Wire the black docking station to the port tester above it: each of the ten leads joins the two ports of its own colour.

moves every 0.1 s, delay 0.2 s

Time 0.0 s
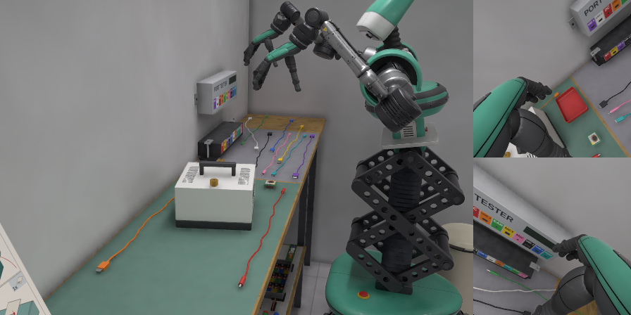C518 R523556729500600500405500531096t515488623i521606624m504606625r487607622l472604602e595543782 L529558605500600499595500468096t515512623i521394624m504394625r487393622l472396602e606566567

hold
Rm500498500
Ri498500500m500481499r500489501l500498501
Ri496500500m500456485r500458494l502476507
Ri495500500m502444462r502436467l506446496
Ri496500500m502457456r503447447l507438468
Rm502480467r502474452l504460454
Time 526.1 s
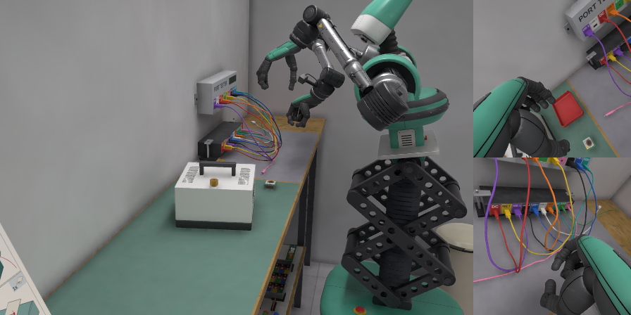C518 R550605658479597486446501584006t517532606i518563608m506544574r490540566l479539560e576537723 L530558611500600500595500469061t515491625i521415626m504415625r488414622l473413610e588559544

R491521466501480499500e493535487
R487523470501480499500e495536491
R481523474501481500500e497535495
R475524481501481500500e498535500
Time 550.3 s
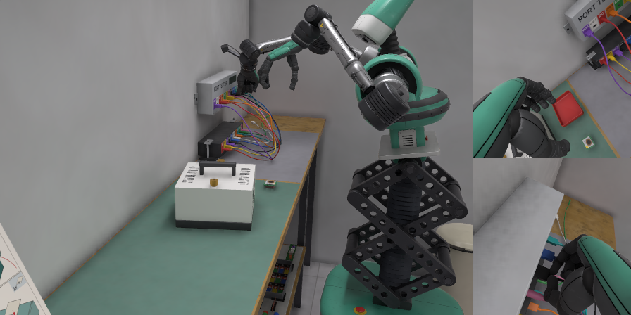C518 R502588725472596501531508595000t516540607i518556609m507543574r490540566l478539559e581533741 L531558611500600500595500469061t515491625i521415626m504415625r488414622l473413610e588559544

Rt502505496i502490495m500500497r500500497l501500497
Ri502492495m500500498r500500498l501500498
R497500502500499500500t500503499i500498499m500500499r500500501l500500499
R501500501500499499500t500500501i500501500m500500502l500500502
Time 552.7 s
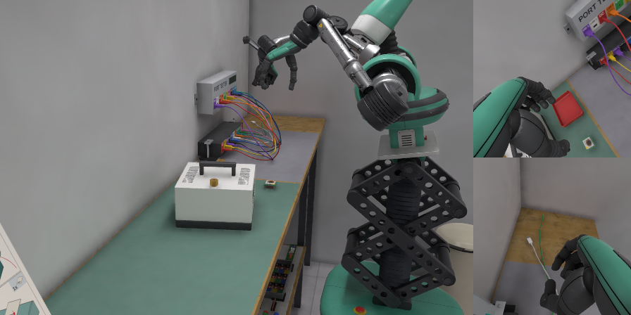C518 R522585759464592516554506584006t518532606i518563608m507543574r490540566l478539559e600527766 L530558611500600500595500469061t515491625i521415626m504415625r488414622l473413610e588559544

R503531543501511501500
R503532542501511501500e500513507
R502533541501511502500e500515507
R501533538500509501500e497518506
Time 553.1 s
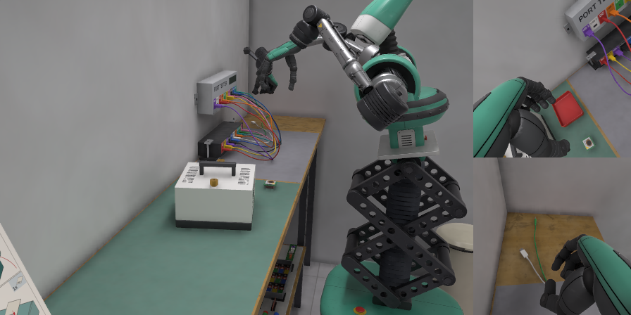C518 R524599777466591523566506574006t518532606i518563608m507543574r490540566l478539559e601534771 L530558611500600500595500469061t515491625i521415626m504415625r488414622l473413610e588559544

R500535535500508501500
R499535529500507501500e494525504
R498534524501506501500e494527503
R497533520501504500500
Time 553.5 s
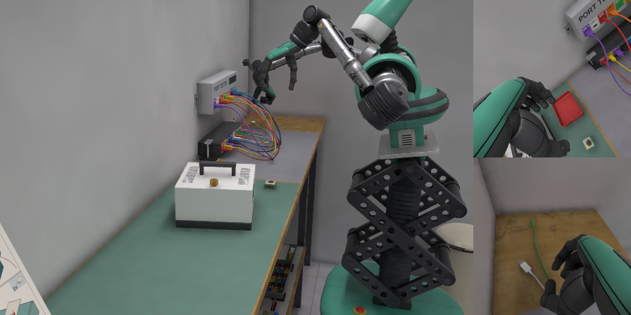C518 R524613792467591527575507566006t518532606i518563608m507543574r490540566l478539559e599542773 L530558611500600500595500469061t515491625i521415626m504415625r488414622l473413610e588559544

R496529517500503500500
R498523512500502500500
R498515508
R499507504
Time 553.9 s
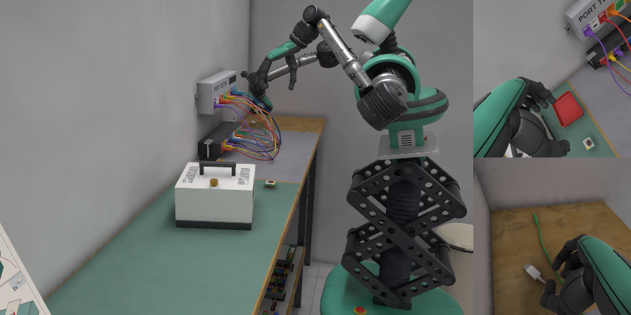C518 R523626800469591529578507562006t518532606i518563608m507543574r490540566l478539559e596551772 L530558611500600500595500469061t515491625i521415626m504415625r488414622l473413610e588559544

hold
hold
R499504501500501500500t500501500i500499500
R498510502499501500500t500502499i500498499
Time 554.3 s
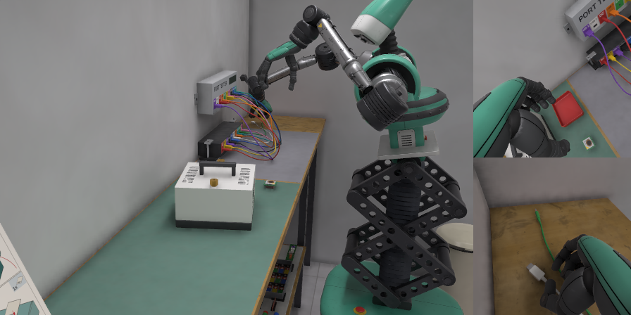C518 R523628801469590529578507562006t518532606i518563608m507543574r490540566l478539559e595552772 L530558611500600500595500469061t515491625i521415626m504415625r488414622l473413610e588559544

R497515502499501499500t500501500i500499500
R497515502t500502499i500497499r500500499
R498513501t500499501i500500501r499500500
R500509500r500500501
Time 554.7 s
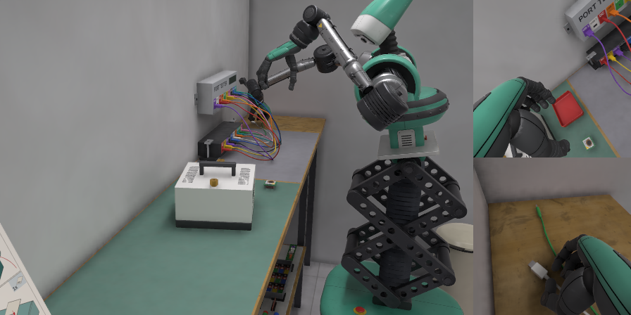C518 R522633801470591529579507561004t518533606i518561607m507543574r490540566l478539559e593556770 L530558611500600500595500469061t515491625i521415626m504415625r488414622l473413610e588559544

R501504500t500499501r500500501
R501501500
hold
R500500500
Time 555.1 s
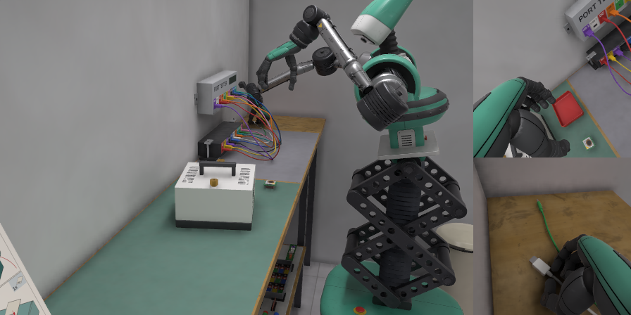C518 R522636802470591529579507561004t518533607i518561608m507543574r490540567l478539559e593557770 L530558611500600500595500469061t515491625i521415626m504415625r488414622l473413610e588559544

Rt500503500i500497500
R501502501t500505500i501495500
R501503501
R501503501i501495500
Ri500496501
Ri500496501
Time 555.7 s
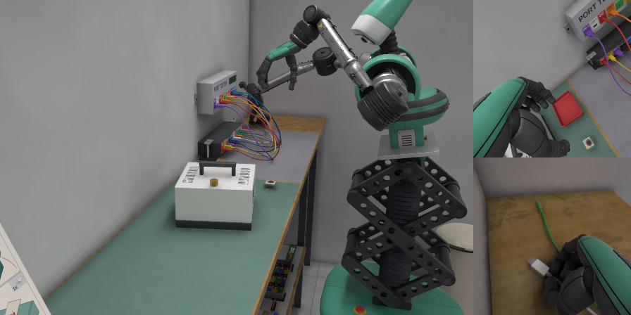C518 R522636802470591529579507560000t518537607i519556607m507543574r490540567l478539559e593558770 L530558611500600500595500469061t515491625i521415626m504415625r488414622l473413610e588559544

Rt500497499i499500500
Rt500502498i500497498r500500499
R499502500t501505497i501495497m500500497r500500497l501501498
R500498500t501506497
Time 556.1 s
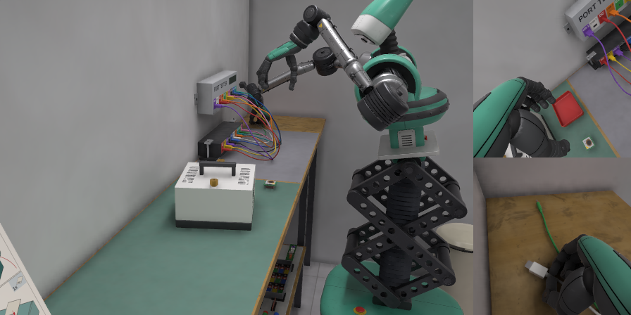C518 R522636802470591529579507560000t518536606i519554607m507543574r490540566l478539559e593558770 L530558611500600500595500469061t515491625i521415626m504415625r488414622l473413610e588559544

R500495500m500500497r500500497l501501497
R500491500t500504498m500500497r500500497
R500489500t500503499i500498499m500500497r500500497l500500498
R500489500t500502499m500500497r500500497l500500498
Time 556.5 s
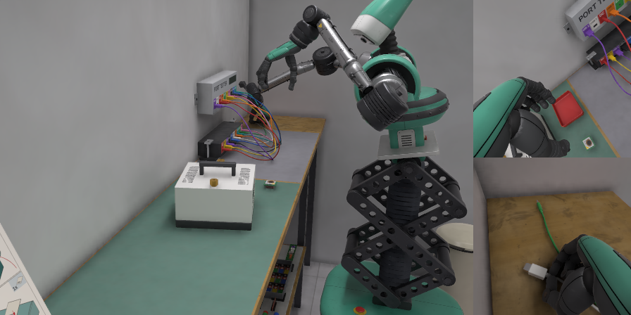C518 R522635802470591529579507561000t518537606i519553607m507543570r490540563l479540556e593557770 L530558611500600500595500469061t515491625i521415626m504415625r488414622l473413610e588559544

R500492500r500501498
R500495500
hold
hold
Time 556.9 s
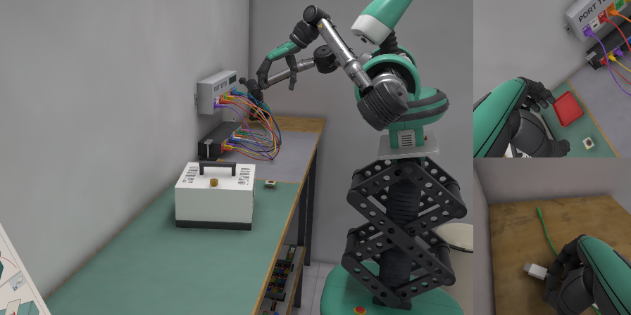C518 R522631802470591529579507561000t518537606i519553607m507543568r490541560l479540554e594555771 L530558611500600500595500469061t515491625i521415626m504415625r488414622l473413610e588559544

hold
R506500496t500503499i500497499
R512499492t501504498i501496498m500501498r500501498l500501499
R522497485500500499500l500501498e517497515
R531496480500499498500m500501498
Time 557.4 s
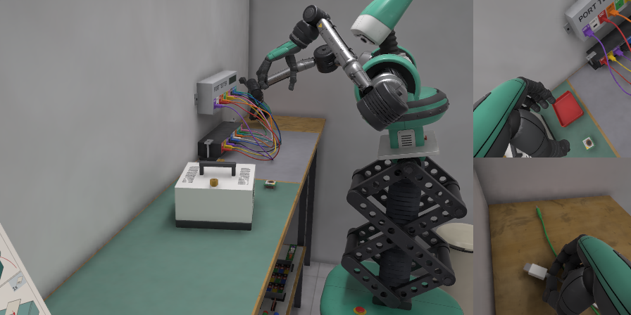C518 R523631801470591529579507561000t517537606i519553608m507543567r490541560l479540554e596554772 L530558611500600500595500469061t515491625i521415626m504415625r488414622l473413610e588559544

R538495474500498497500t500505498m500500498r500501498
R540494470501497497500t501506497i501495497l500501499
R539493466501497498500t501507497i501494497m500500498
R537493464500496498500t501508496i501493496r499501499l500501499
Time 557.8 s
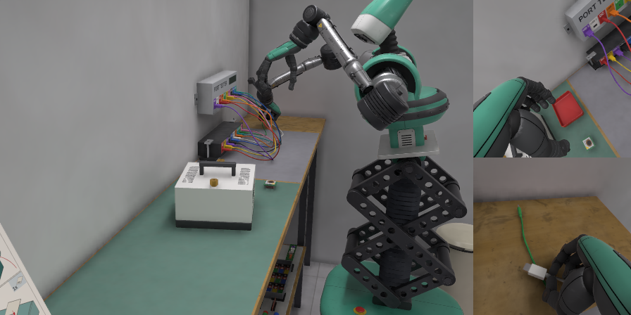C518 R536629792472592529578505562000t518537606i519553608m507544565r490542558l478541552e606551780 L530558611500600500595500469061t515491625i521415626m504415625r488414622l473413610e588559544

R535492463500494498500i501492495
R531492464500493498500t501510495i501491495
R525493468500494499500r500500499e506493502
R520494472500495499500e500490498
